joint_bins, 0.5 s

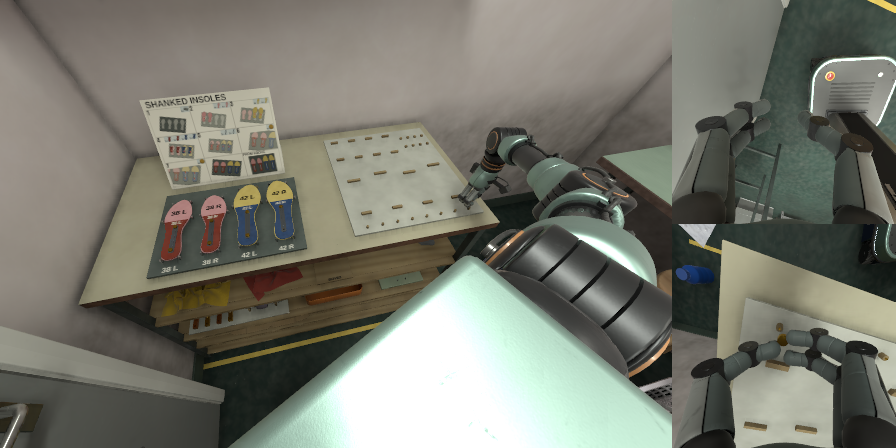R joints 0 70 49 74 -77 -125, 321 -754 883, 0 0 -100, 6 100 0, 3, tips 0 -12 130, 12 10 131, -12 7 130. L joints -38 9 128 0 -92 89, 207 289 774, -3 13 -99, -11 -99 -12, 30, tips 0 24 145, 12 -23 147, -12 -23 147. Torso joints 758. Base. Head -36 52. Camera 112 -47 1512, 50 -36 -79, -59 -81 0

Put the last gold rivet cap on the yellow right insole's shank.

104 131 202 125 128 198 0 128 128 128 128 128 128 128 128 128 128 128 128 128 128 128 61 128 128 128 128 128 128 128 128 128 128 128 128 128 128 128
